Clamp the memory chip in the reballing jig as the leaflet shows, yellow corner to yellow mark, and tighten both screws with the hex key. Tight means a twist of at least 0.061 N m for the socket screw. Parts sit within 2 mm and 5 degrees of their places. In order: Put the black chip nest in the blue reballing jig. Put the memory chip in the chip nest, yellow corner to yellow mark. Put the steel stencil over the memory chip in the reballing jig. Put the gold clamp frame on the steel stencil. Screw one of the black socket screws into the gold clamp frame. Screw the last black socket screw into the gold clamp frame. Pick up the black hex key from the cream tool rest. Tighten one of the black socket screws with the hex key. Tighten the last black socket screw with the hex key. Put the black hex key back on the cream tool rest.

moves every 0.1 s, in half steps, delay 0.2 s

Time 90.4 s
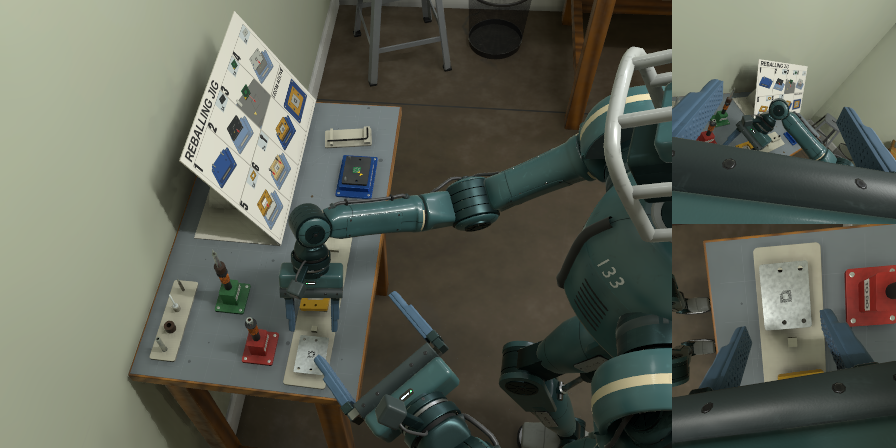C557 R463797387494590457400496506067e538762431 L488698340447508584579470553110e533767281

R496512488498506499500
R499504497
hold
hold
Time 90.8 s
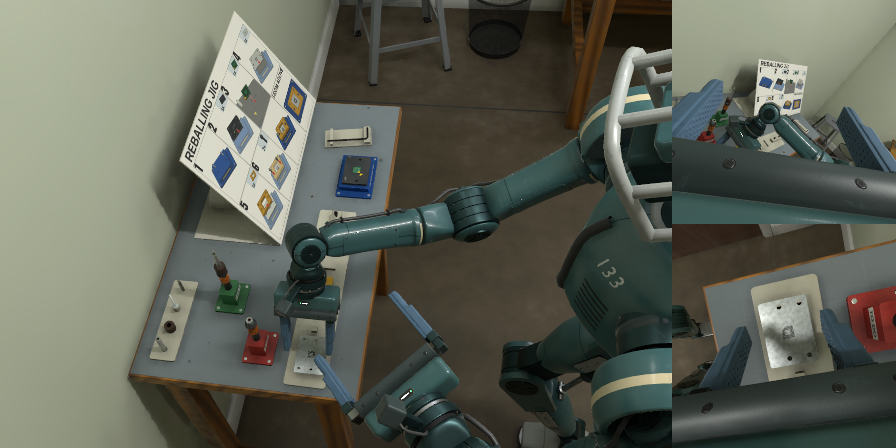C557 R461799380493589454401500516067e537760424 L488698340447508584579470553110e533767281

R500500500
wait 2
R500512500
R500522500
R500528500
R500528500
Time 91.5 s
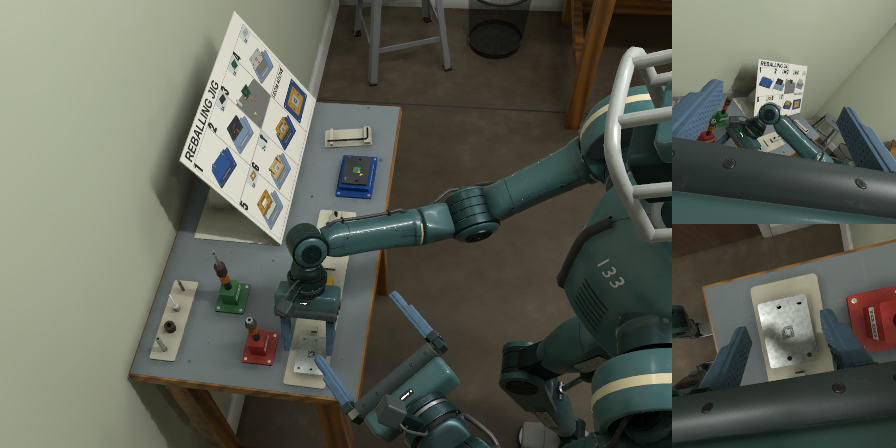C557 R461800380493589454401500516067e537761424 L488698340447508584579470553110e533767281

R500524500
R500516500500498500500
R500508500
hold
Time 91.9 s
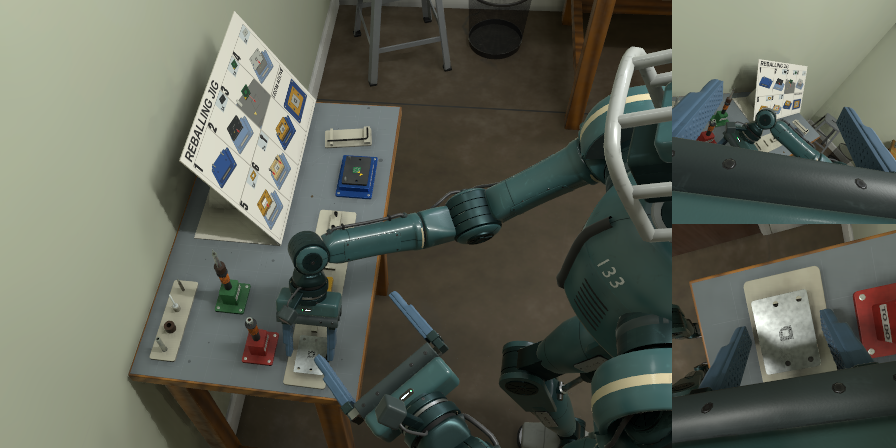C557 R461806380493589454401500515067e537762424 L488698340447508584579470553110e533767281

hold
R500500500500500500484
hold
hold
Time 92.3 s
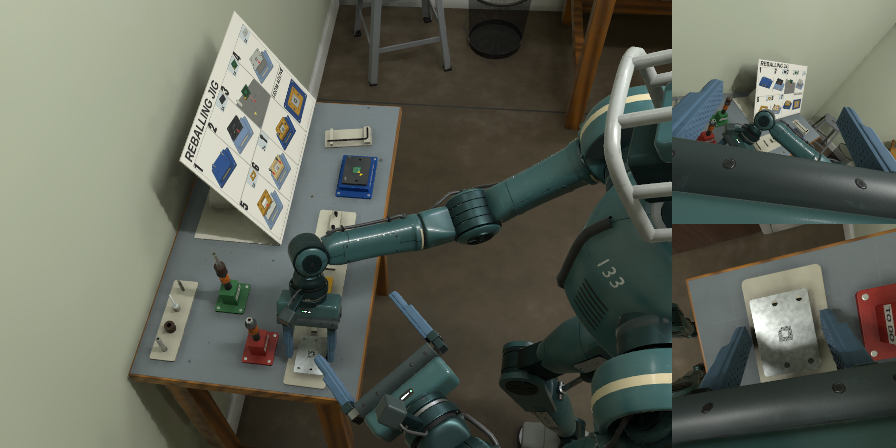C557 R461807380493589454401500515067e537761424 L488698340447508584579470553110e533767281

hold
hold
R500500500500500500495
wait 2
R500480500e496496509
R501460503
R505450518
